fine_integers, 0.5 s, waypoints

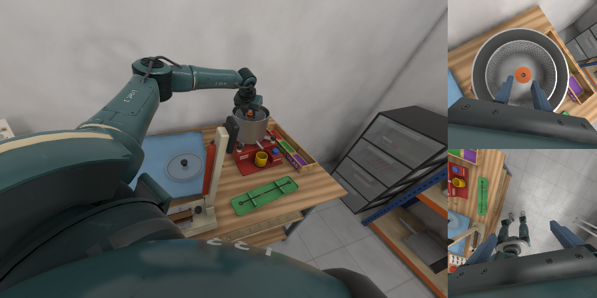R 368 -192 1387, 0 0 -100, 0 -100 0, 110. L 660 360 1061, 46 9 -88, 18 -98 0, 37. Base. Head 39 43. Camera 92 53 1421, 57 46 -68, 63 -77 0
36793,-19176,138744,31411,18,16,11000,65971,36015,106052,-29928,-2755,-7461,3745,0,0,0,6870,7472

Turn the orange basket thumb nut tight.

36953,-19260,138679,31416,14,-1,11000,69176,37674,105897,-29936,-2741,-7392,3745,11,-8,-8,6882,7471
